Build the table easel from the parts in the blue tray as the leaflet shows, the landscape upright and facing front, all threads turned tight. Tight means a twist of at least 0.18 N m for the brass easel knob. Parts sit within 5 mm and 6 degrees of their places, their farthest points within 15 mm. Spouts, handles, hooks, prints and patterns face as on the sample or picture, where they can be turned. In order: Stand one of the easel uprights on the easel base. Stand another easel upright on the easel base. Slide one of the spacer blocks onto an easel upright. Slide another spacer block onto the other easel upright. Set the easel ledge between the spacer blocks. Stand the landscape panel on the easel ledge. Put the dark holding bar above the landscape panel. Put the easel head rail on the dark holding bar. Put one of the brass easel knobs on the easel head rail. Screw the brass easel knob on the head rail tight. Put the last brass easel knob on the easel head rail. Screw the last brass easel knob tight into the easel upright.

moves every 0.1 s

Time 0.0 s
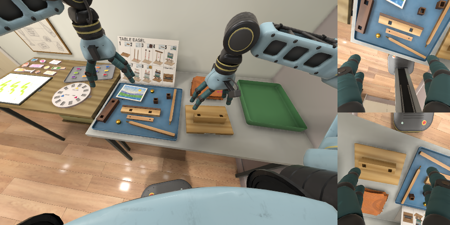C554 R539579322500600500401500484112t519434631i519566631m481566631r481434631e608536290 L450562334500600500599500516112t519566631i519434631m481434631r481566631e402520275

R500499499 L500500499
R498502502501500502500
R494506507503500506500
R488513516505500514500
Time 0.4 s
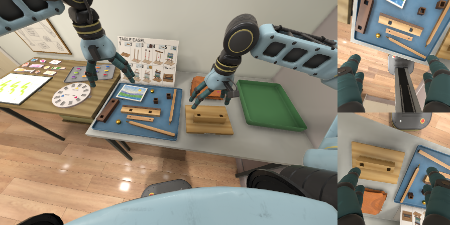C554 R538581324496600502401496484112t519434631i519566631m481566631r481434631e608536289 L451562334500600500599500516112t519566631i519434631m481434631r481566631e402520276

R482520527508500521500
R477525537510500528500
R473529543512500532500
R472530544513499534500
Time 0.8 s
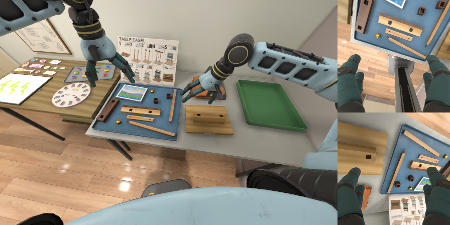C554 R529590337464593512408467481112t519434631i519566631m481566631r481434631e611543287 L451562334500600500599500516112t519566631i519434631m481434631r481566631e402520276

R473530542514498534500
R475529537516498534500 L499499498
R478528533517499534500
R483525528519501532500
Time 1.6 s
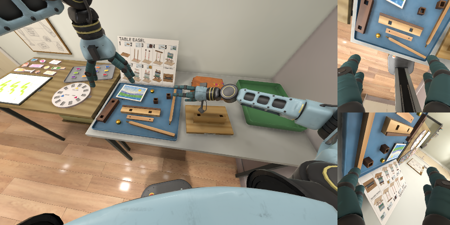C554 R517604357418538543445426460112t519434631i519566631m481566631r481434631e614561281 L450562334500600500599500516112t519566631i519434631m481434631r481566631e402520275

R507503498513511512500
R510501493512510511500
R515497489511510509500
R518494484510509509500
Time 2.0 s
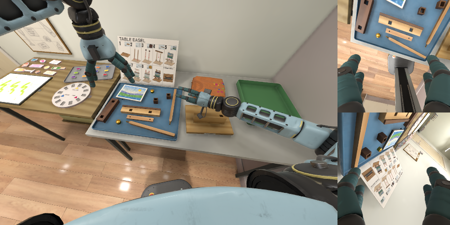C554 R521604354420521556450425456112t519434631i519566631m481566631r481434631e616572271 L450562334500600500599500516112t519566631i519434631m481434631r481566631e402520275

R520493482510509509500
R526492476511511509500
R535491469513513508500e484546417
R541490461514516507500e468547400
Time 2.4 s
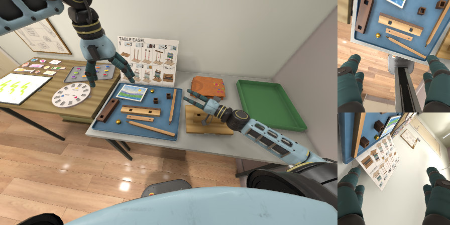C554 R530600346426505567452427452112t519434631i519566631m481566631r481434631e615586251 L450562334500600500599500516112t519566631i519434631m481434631r481566631e402520275

R543490454514518507500e446545389
R539490452513519507500e426536392
R529491459511517506500e422525414
R517492471508513505500e433515443
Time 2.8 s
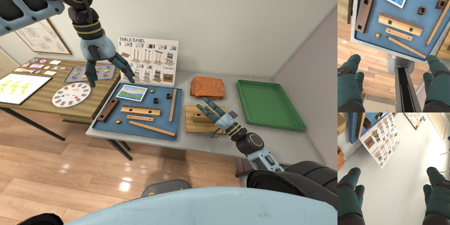C554 R543597332442489581447430453112t519434631i519566631m481566631r481434631e595598215 L450562334500600500599500516112t519566631i519434631m481434631r481566631e402520276

R508495485505507503500e457509471
R503497494e479505489
Re493502498
hold
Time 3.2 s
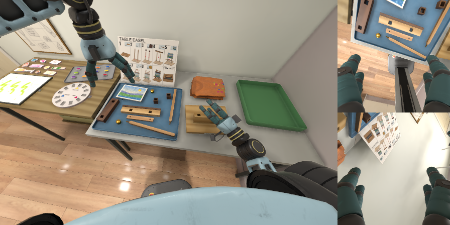C554 R545596330446486583446430453112t519434631i519566631m481566631r481434631e584600208 L450562334500600500599500516112t519566631i519434631m481434631r481566631e402521276

hold
hold
hold
R498499498
hold
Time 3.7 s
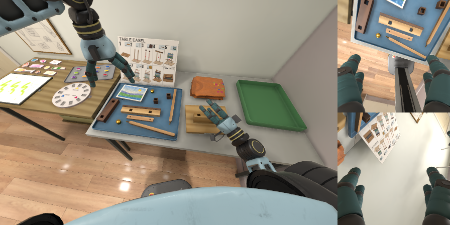C554 R544596330446486583446430453112t519434631i519566631m481566631r481434631e584600208 L450562334500600500599500516112t519566631i519434631m481434631r481566631e402520276

hold
hold
hold
R500496499 L500496499
R500489499e501491500 L500489499e501491500
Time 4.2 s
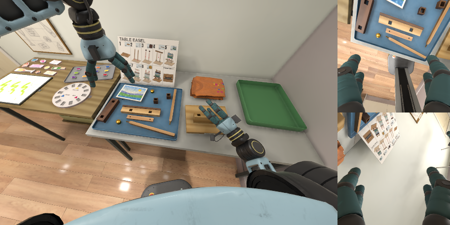C554 R544595329446486583446430453112t519434631i519566631m481566631r481434631e584600208 L450562334500600500599500516112t519566631i519434631m481434631r481566631e402520276

R500480498e501482500 L500480499e501482500
R500472498e502475500 L500472499e501475500
R500471498e502474501 L500471498e501474500
R500473499e502475501 L500473498e501475500
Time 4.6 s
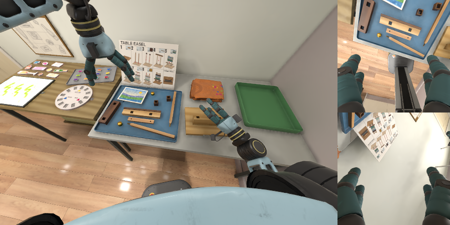C554 R544594329446486583446430453112t519434631i519566631m481566631r481434631e585599207 L450560334500600500599500516112t519566631i519434631m481434631r481566631e403520276

R500475499e501476501 L500475499e500476500
R500479500e498478501 L500480499e499478501
R499487499e495483501 L500487499e499483501
Re496492501
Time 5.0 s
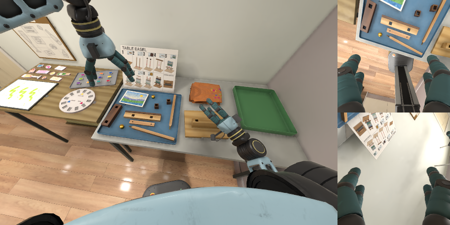C554 R544595329446486583446430453112t519434631i519566631m481566631r481434631e584600208 L450561334500600500599500516112t519566631i519434631m481434631r481566631e402520276

hold
hold
hold
hold
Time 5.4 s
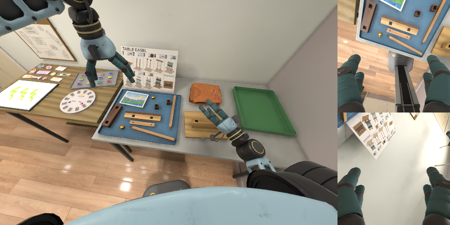C554 R544595329446486583446430453112t519434631i519566631m481566631r481434631e584600207 L450562334500600500599500516112t519566631i519434631m481434631r481566631e402520276

B500500498
B499499490
B498499479
B497498467
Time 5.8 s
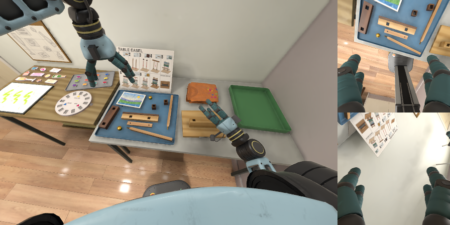C554 R544595329446486583446430453112t519434631i519566631m481566631r481434631e584600208 L451562334500600500599500516112t519566631i519434631m481434631r481566631e402520275

B496497456
B495496446
B494496438
B494496431
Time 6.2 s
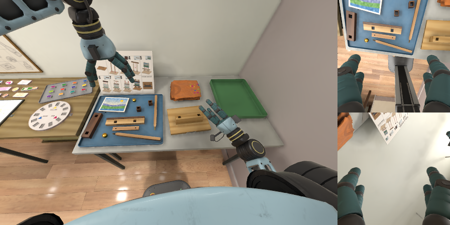C554 R544595329446486583446430453112t519434631i519566631m481566631r481434631e584600210 L450562334500600500599500516112t519566631i519434631m481434631r481566631e401520273

B493496426
B493495423
B492495422
B493495422
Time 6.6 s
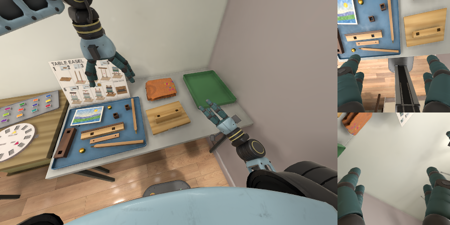C554 R544595329446486583446430453112t519434631i519566631m481566631r481434631e584600210 L450562334500600500599500516112t519566631i519434631m481434631r481566631e400520273

B493496424
R500499499 B493496429
B494496435
B495496443
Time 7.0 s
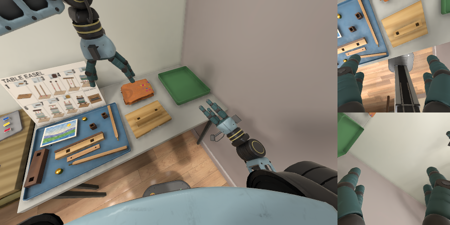C554 R544595329446486583446430453112t519434631i519566631m481566631r481434631e584600210 L450562334500600500599500516112t519566631i519434631m481434631r481566631e401520274

B495497452
B496498462
B498498473
B499499485
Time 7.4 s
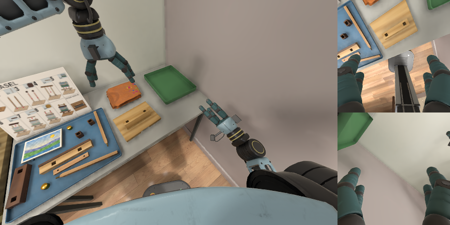C554 R544595329446485583446430453112t519434631i519566631m481566631r481434631e584600208 L450562334500600500599500516112t519566631i519434631m481434631r481566631e402520276

hold
hold
hold
hold
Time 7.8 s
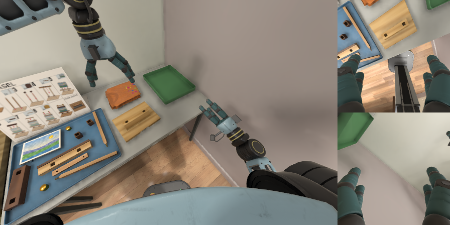C554 R544595329446486583446430453112t519434631i519566631m481566631r481434631e584600207 L450562334500600500599500516112t519566631i519434631m481434631r481566631e403520276

hold
L496505500500493500500t500495500i500505500m500505500r500495500
L490512501500483500500t500488500i500512500m500512500r500488500
L481524502499468500500t500488500i500512500m500512500r500488500
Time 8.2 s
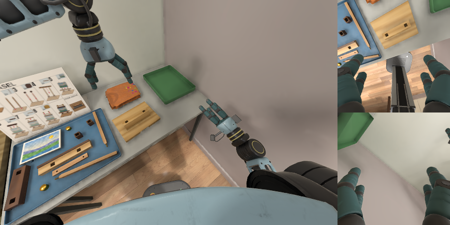C554 R544595329446486583446430453112t519434631i519566631m481566631r481434631e584600207 L448564335500600500596500528099t519557631i519442632m481442632r481558631e401521276

L473533503499456500500t500489500i500511500m500511500r500489500
L468541504499447501500t500489500i500511500m500511500r500489500
L465544504499442501500t500489500i500511500m500511500r500489500
L464546504499439501500t500489500i500511500m500511500r500489500e486512493
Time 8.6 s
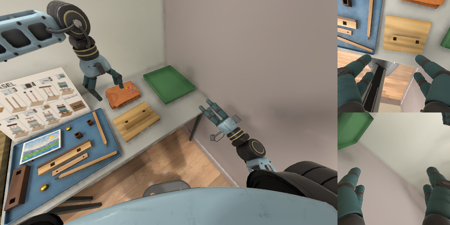C554 R544595329446486583446430453112t519434631i519566631m481566631r481434631e584600207 L438579336500600498560501580073t519544631i519455631m481455631r481546631e396526274

L464546504499438501500t500489500i500511500m500511500r500489500
L464546504499438501500t500489500i500511500m500511500r500489500
L464546503499438501500t500488500i500511500m500511500r500489500
L464546503500438501500t500488500i500512500m500512500r500488500
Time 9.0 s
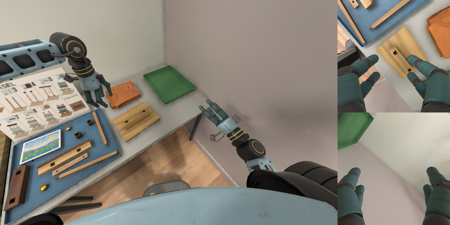C554 R544595329446486583446430453112t519434631i519566631m481566631r481434631e584600207 L425595338502600497488504599046t519529631i519467632m481467632r481533632e392531271

L464546502500439502500t500494500i500512500m500512500r500488500
L464546502500439502500t500495500i500506500m500506500r500494500e493514497
L465546501500439502500t500499499i500503499m500503499r500497499e495514499
L465546501500438502500t500492498i500509497m500509497r500491497e496514499
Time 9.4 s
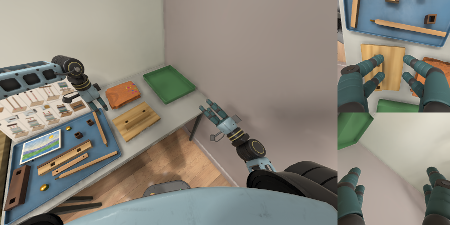C554 R544595329446486583446430453112t519434631i519566631m481566631r481434631e584600207 L412612339502600497424503565031t519523631i519476631m481476631r481524631e389536270

L465545500500438502500t500499500i500502500m500502500r500498500e496518500
L465545500501438502500t500495499i500509498m500509498r500492498e495523499
L465545499501439502500t500502501i500499501m500499501r500501501
L466544499501441502500i500498501m500498501
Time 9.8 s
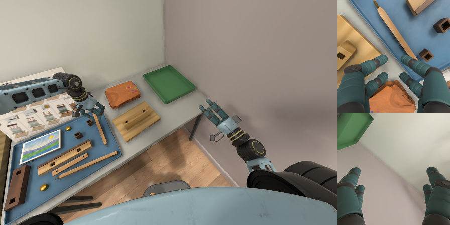C554 R544595329446486583446430453112t519434631i519566631m481566631r481434631e584600207 L400628340501600498400501496023t519520631i519481630m481481630r481519630e388543270

L468540498501444502500r500503501
L475532498501455502500
L483522498501468501500
L491511499501483501500
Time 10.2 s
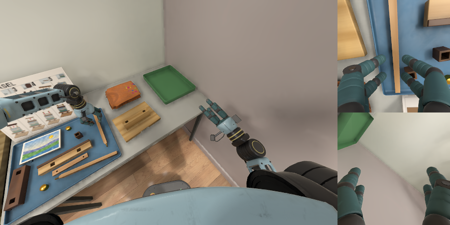C554 R544595329446486583446430453112t519434631i519566631m481566631r481434631e584600207 L391639339500600499415500447027t519522631i519478631m481478631r481521631e388550271

L497504500501492501500
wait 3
L500499499
hold
L500499498
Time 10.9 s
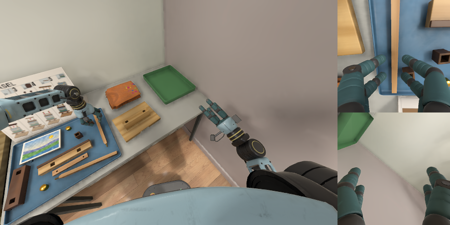C554 R544595329446486583446430453112t519434631i519566631m481566631r481434631e584600207 L391640340500600500418500443027t519522631i519478631m481478631r481522631e388550271

L501498498
hold
hold
hold
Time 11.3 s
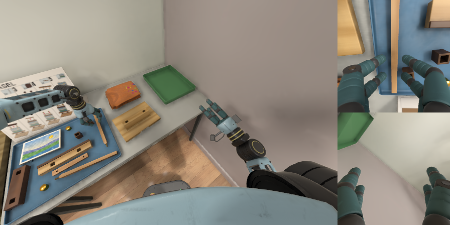C554 R544595329446486583446430453112t519434631i519566631m481566631r481434631e584600207 L391640339500600500418500443027t519522631i519478631m481478631r481522631e388550271

L500503499
L500507499
L499515499
L499520500
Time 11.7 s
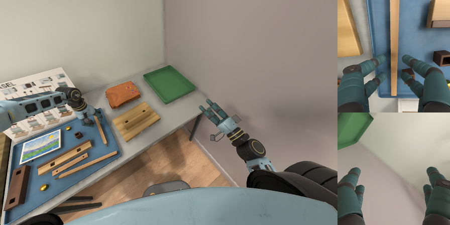C554 R544595329446486583446430453112t519434631i519566631m481566631r481434631e584600207 L390643339500600500418500443027t519522631i519478631m481478631r481522631e388551272

L499524500
L499524500
L499520499
L500515499
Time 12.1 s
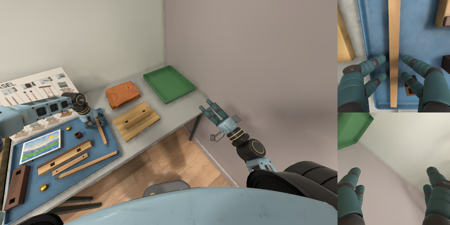C554 R544595329446486583446430453112t519434631i519566631m481566631r481434631e584600207 L390651339500600500418500443027t519522631i519478631m481478631r481522631e391556274

L500509499
L500505499
L500502500
hold
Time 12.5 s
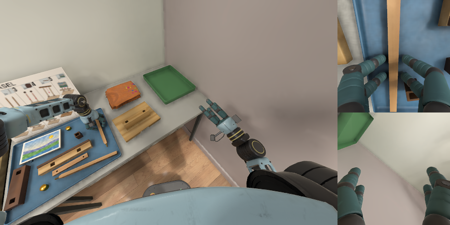C554 R544595329446486583446430453112t519434631i519566631m481566631r481434631e584600207 L390653340500600500418500443027t519522631i519478631m481478631r481522631e391558274

hold
hold
Lt500494500i500506500m500506500r500495500
hold
Lt500494500i500506500m500506500
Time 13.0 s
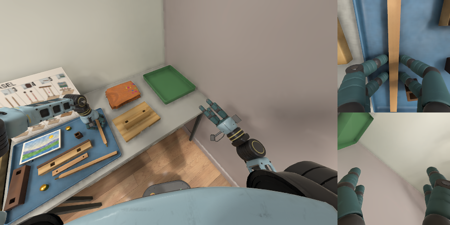C554 R544595329446486583446430453112t519434631i519566631m481566631r481434631e584600207 L390653340500600500418500443017t519517631i519483631m481483631r481518631e391558274

Lt500494500i500506500m500506500r500495500
Lt500494500i500506500m500506500r500495500
Lt500499500i500501500m500501500
Lt500493497i500510496m500510496r500492497
Lt500481490i500528485m500527485r500475487
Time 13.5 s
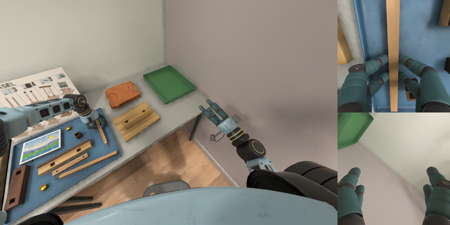C554 R544595329446486583446430453112t519434631i519566631m481566631r481434631e584600207 L390653340500600500418500443012t519514632i519485632m481486632r481515631e391558274

Lt500471483i500541471m500540471r500462473
Lt500470481i500544466m500543467r500459469
Lm500542467
hold
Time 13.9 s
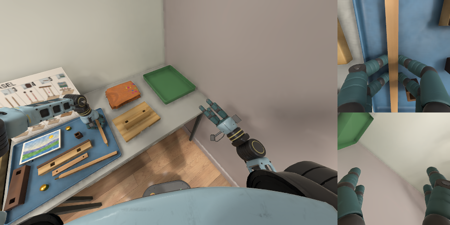C554 R544595329446486583446430453112t519434631i519566631m481566631r481434631e584600207 L390653340500600500418500443009t519512630i519486631m481487631r481513630e391558274

hold
L501496499500500499500
L501492499
L501483499
L503473500501499499500
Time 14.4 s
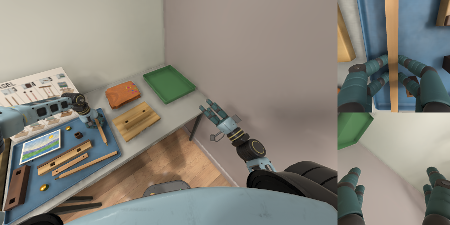C554 R544595329446486583446430453112t519434631i519566631m481566631r481434631e584600207 L390650340501600500418501443009t519512630i519486631m481487631r481513630e391557274

L508465505501495495500
L515461511502490490500
L524464516503484482500
L532469518505480476500
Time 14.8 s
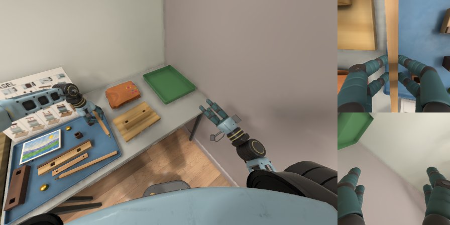C554 R544595329446486583446430453112t519434631i519566631m481566631r481434631e584600207 L396638344514599504427513433009t519512630i519486631m481487631r481513630e388552272

L535475515505477471500
L535478511505476469500
L534479508504475467500
L535479507503473467500
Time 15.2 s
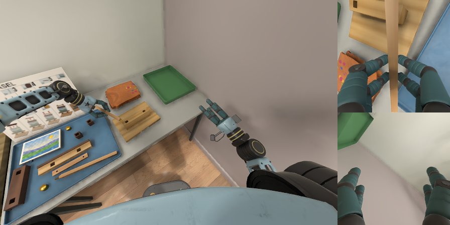C554 R544595329446486583446430453112t519434631i519566631m481566631r481434631e584600207 L409630348546587518459539417009t519512630i519486631m481487631r481513630e385554268

L537480508501472466500
L540481509498472465500
L543481510495472464500
L546481511493473463500
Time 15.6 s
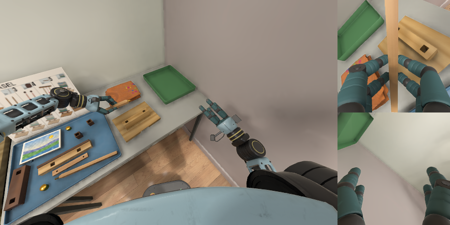C554 R544595329446486583446430453112t519434631i519566631m481566631r481434631e584600207 L424622352568564535506543410009t519512630i519486631m481487631r481513630e382558262

L547480512492475462500
L546478512492477461500
L543475512492479460500
L539472512492480460500
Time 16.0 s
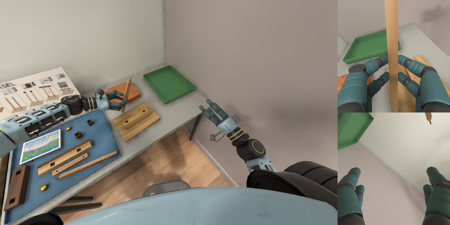C554 R544595329446486583446430453112t519434631i519566631m481566631r481434631e584600207 L440614357580533551546521414009t519512630i519486631m481487631r481513630e382565260

L536471512491482460500t500472483i500544465
L534474511491485461500
L531483508492489467500
L525494505493492475500
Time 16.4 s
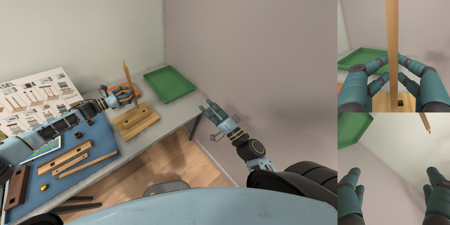C554 R544595329446486583446430453112t519434631i519566631m481566631r481434631e584600208 L451605362578505562562488423009t519512630i519486631m481487631r481513630e385574259

L517502502496496485500
L509507499498498492500
L504506498
hold
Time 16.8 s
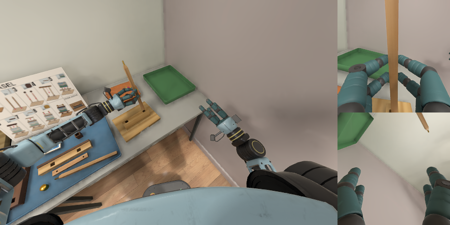C554 R544595329446486583446430453112t519434631i519566631m481566631r481434631e584600207 L454607362577499564563479425009t519512630i519486631m481487631r481513630e388580259

hold
hold
L501502500500499501500
L501504500501498502500
L502506500501497503500
